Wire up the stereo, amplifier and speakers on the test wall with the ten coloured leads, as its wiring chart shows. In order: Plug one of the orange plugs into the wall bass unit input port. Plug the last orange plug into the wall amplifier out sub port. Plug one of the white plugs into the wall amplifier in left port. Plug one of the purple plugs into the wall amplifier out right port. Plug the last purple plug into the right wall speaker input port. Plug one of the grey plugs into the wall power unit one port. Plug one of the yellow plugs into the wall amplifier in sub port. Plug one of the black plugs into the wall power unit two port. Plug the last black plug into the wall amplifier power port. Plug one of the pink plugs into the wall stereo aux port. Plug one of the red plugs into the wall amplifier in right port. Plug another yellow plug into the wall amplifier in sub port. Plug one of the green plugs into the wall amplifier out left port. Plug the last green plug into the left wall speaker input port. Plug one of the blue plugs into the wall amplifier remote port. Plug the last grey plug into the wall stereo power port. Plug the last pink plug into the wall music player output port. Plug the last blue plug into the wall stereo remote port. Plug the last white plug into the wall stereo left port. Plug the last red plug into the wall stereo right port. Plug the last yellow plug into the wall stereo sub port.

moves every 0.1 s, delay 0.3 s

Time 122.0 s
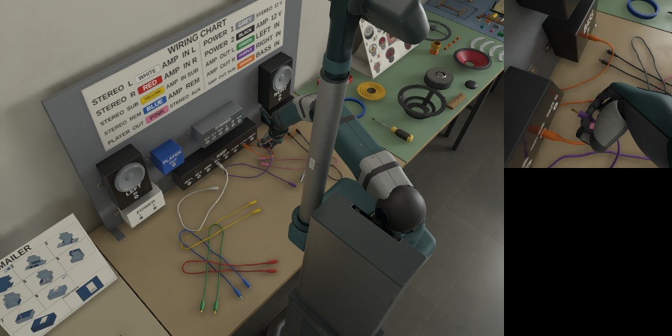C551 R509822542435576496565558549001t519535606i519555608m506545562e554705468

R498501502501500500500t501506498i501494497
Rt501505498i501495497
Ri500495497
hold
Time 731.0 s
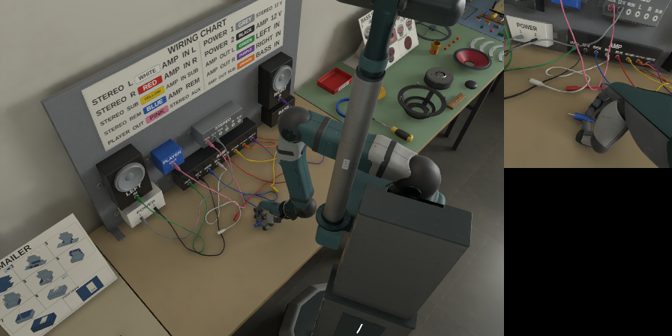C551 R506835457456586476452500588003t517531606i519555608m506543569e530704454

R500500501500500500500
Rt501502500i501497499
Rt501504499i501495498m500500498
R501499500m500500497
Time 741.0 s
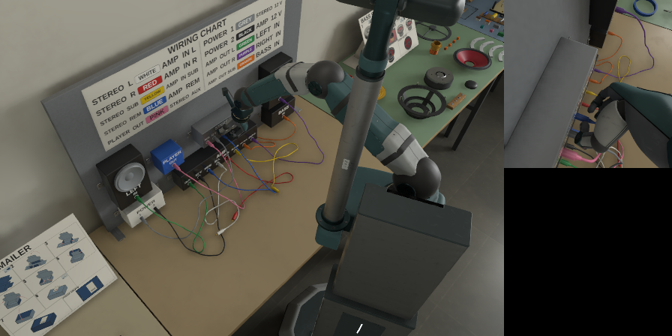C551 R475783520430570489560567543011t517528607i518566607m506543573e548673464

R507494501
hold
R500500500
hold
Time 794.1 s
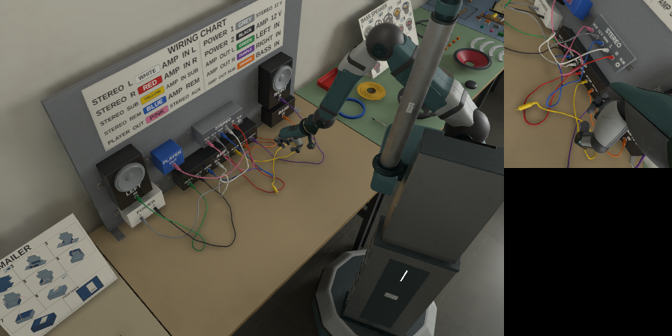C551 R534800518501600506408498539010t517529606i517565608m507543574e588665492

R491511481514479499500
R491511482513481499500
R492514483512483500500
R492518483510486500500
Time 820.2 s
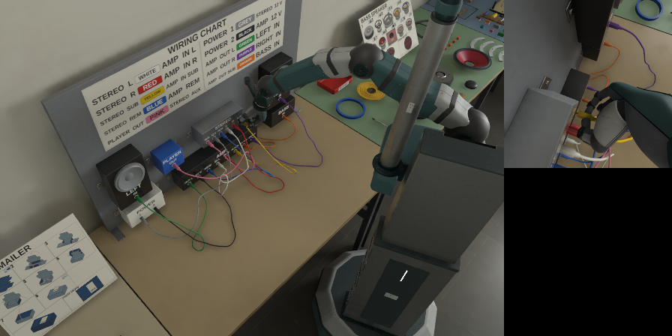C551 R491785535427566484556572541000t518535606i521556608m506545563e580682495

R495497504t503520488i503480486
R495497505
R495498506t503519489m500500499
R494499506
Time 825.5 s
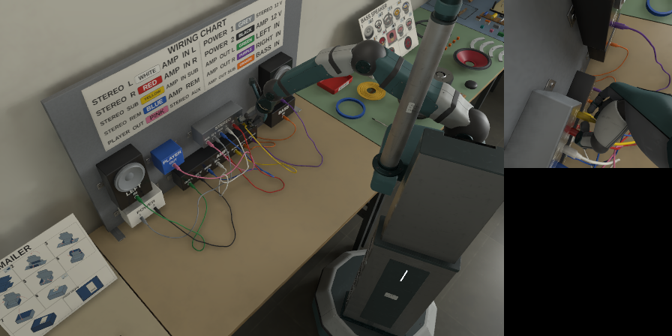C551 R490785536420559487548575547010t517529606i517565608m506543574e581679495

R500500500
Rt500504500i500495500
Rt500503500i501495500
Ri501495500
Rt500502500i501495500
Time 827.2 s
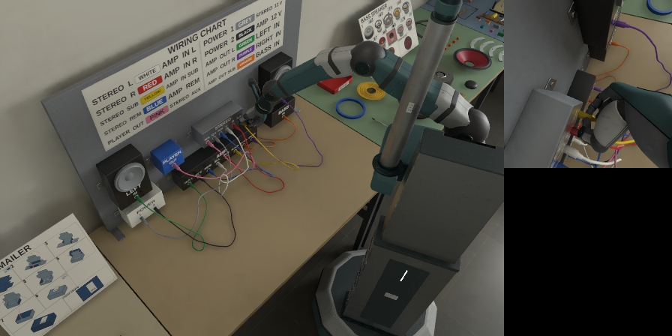C551 R489785536420559487548575547000t518536605i519556608m507544567e581680495

Rm500501498
hold
hold
hold
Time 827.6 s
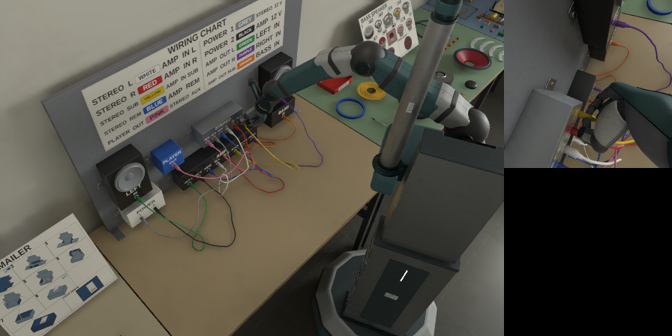C551 R489785536420559487548575547000t518536605i519556608m507544565e581680495

R500498500
R500499502
R500499503
R498499502
R497500502
R496499501
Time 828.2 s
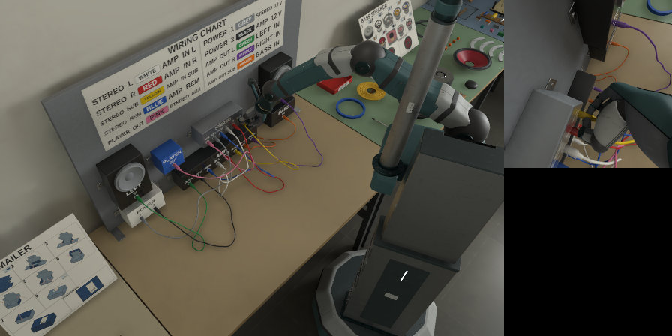C551 R489785537420559487548575547000t517536605i519556608m507545563e581680495

R495498501
R496497502
R497496503
R497496504
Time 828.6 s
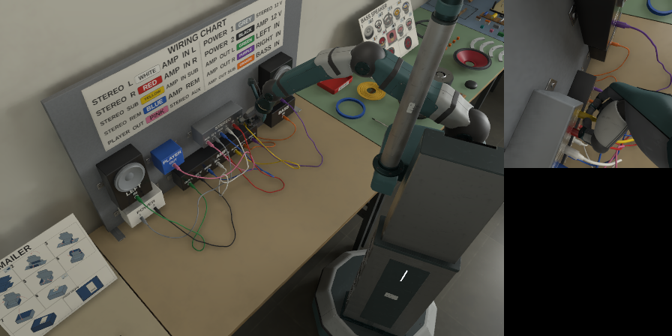C551 R489785537420559487548575546000t517536605i519556608m507545563e581681495

R498497505
R497498505
R496499504
R495499503
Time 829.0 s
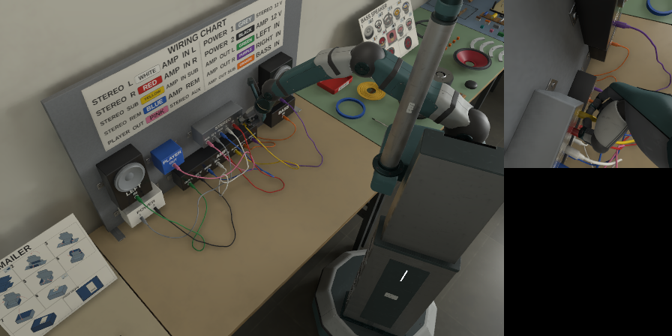C551 R489785537421559487548574546000t516536605i519556608m507545563e581681495

R494499502
R495498502
R496497503t505518490i504481486
hold
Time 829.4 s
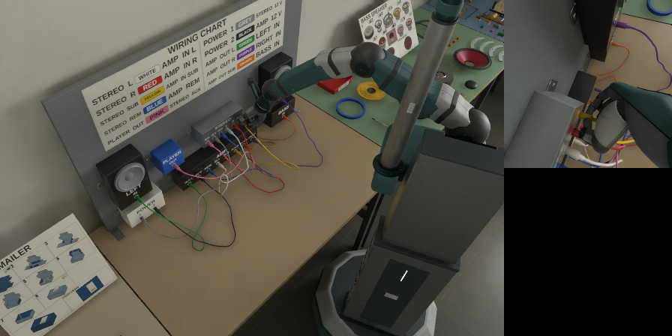C551 R489785537420559487548575546000t516536605i519556608m507545563e581681495

hold
R498498501t505515492i504483488
R501499499t505513493i503484490
Rt504512494i503486491
R500499500500499500500t503512494
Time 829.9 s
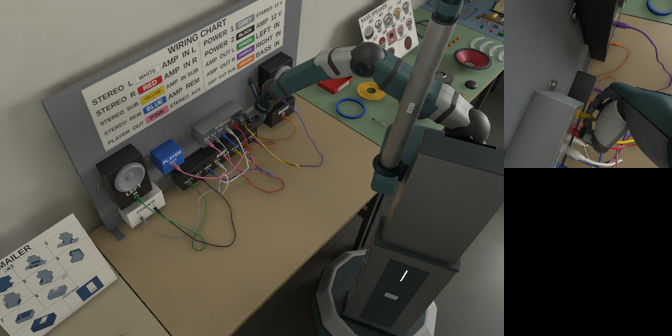C551 R489785537420559487548575546000t516536605i519556608m507545563e581681495

Rt503511495i503487492
Rt502508496i502490494
Rt501503499i501496499
Rt500499500i500501500
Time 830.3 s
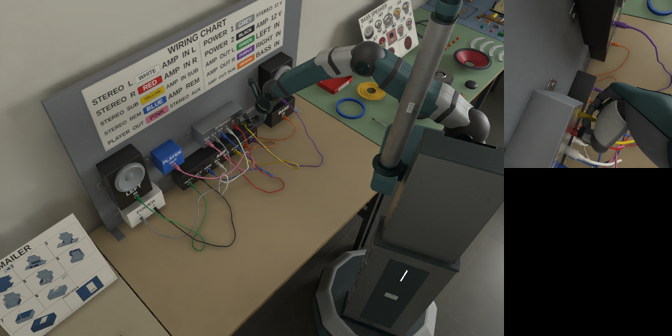C551 R489785537420559487547575547000t518535606i519556608m507545563e581680495

Rt500497501i500503500
R500499500t500495501i499504499
Rt500492501i499508499m500499505
Rt500497500i499508499m500498507
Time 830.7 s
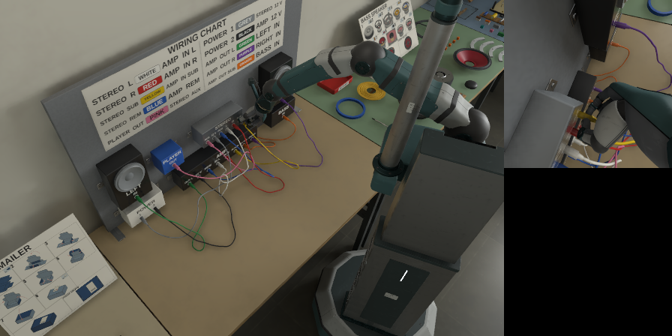C551 R489785537420559487547575547002t518534606i518557609m507545563e581680495

Ri500504499m500498507
R501500500500500500500i500501500m500500506
R504497501i500499500
R509494501500501500500m500501503
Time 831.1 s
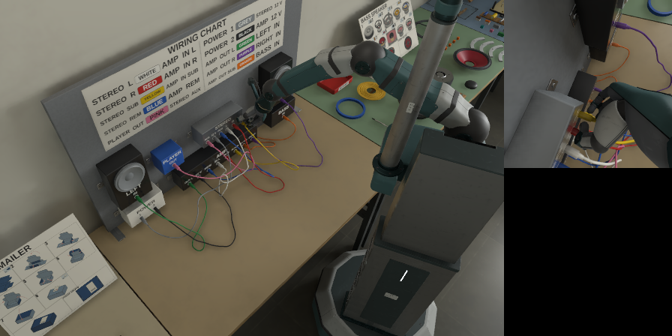C551 R489785537420559487547575547011t517528607i517566607m507543568e581680495

R513491502
R515489502500501500500
R514489502500502500500
R512491502
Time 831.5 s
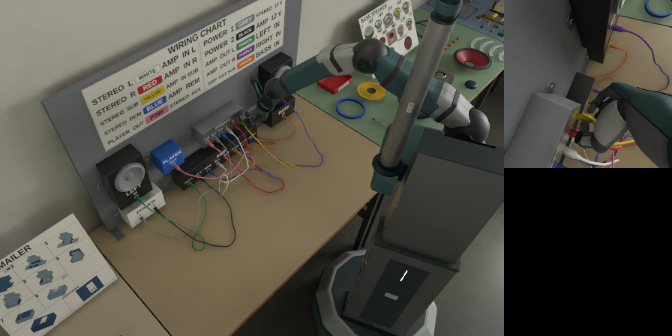C551 R492783537420559488548575547010t518529607i518565607m507543573e582678495

R508494501
hold
hold
hold
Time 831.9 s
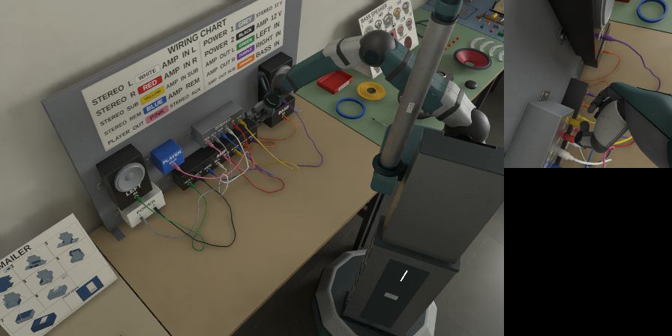C551 R497779538420559489548575546010t518529607i518565607m507543574e586671495

R500500500
R501499499
R506493494
R513486488500499500500
R520483481
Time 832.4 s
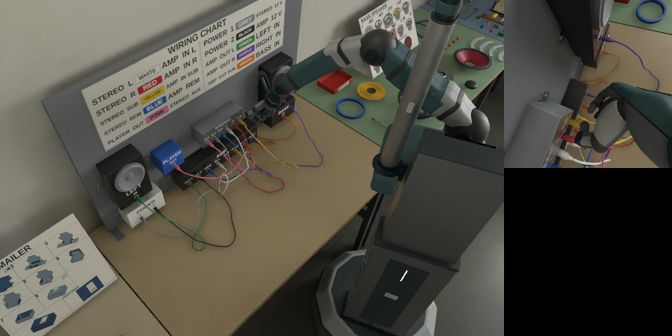C551 R498779538420559489549574546010t518529607i518565607m507543574e586671495

R524483475500498500500
R530484469500497500500
R534486465500497499500
R535487464500497499500
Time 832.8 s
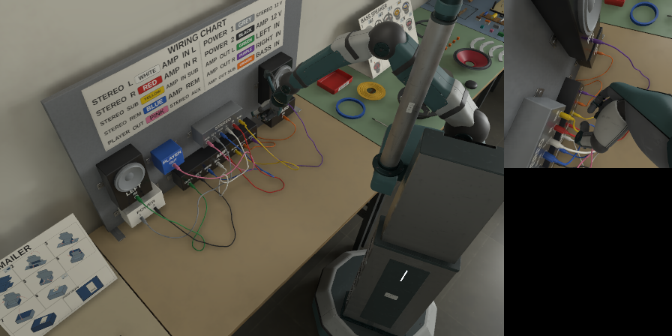C551 R504773532420559488548575546010t518529607i518565607m507543574e590663492

R534488465500497500500t499494499i499506500
R531489467500497500500t498485504i498517506
R528490470500497499500t498486506i498516507
R524492474500497499500t497488505
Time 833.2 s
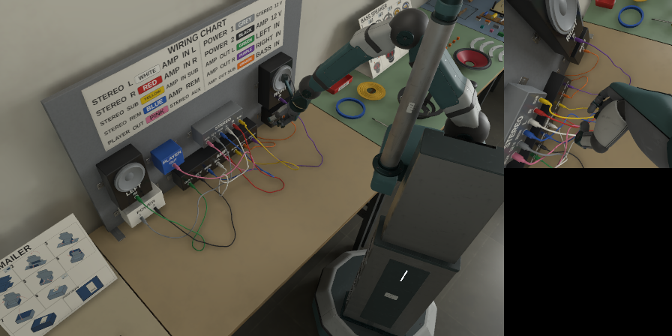C551 R519767517420558485545575549011t518529607i517565607m507543574e599650485

R520493477500497499500t498494503
R517494481500497499500i500501500
R513495485t500499501
R507497491t501500500
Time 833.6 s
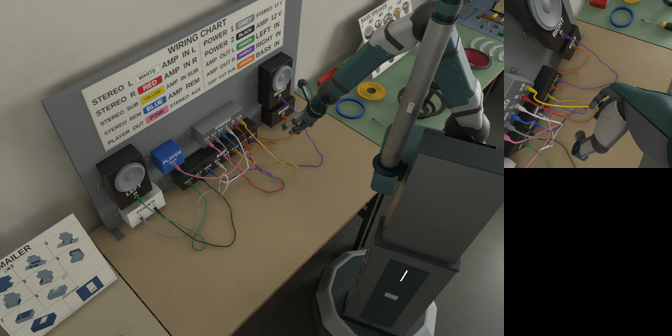C551 R531763505421558481543575550035t515513612i515582614m507543574e609641478

Rt501500500
hold
hold
hold
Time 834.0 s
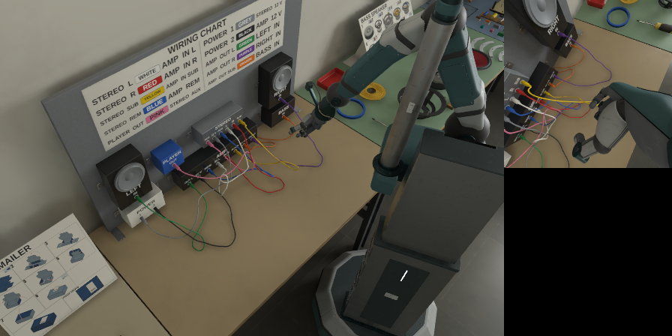C551 R536761500422559479542575551037t515511613i515583614m507543574e614638474

hold
hold
R500500500500500500500
hold
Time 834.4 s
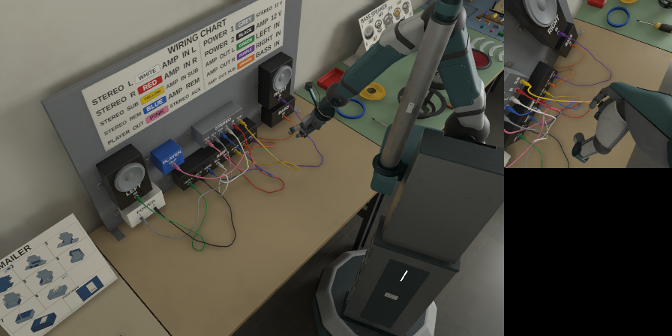C551 R535761500422559479543575551037t515511613i515583614m507543574e613638474

hold
hold
hold
hold
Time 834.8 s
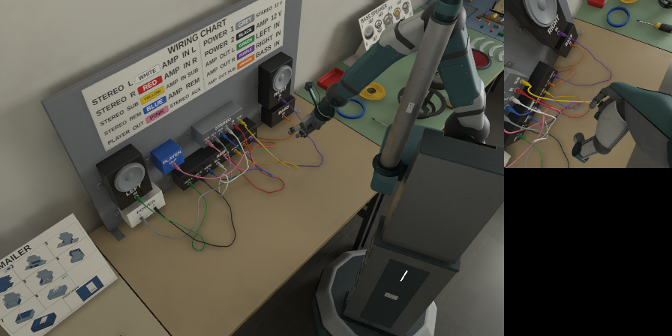C551 R535761500422559479543575551037t515511613i515583614m507543574e613638474

hold
hold
hold
hold
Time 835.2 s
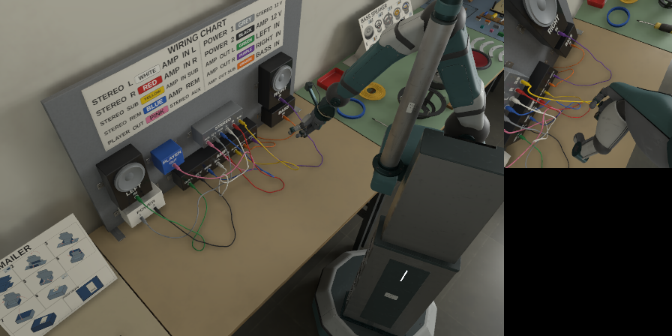C551 R535761500422559479543575551037t515511613i515583614m507543574e613638474

done
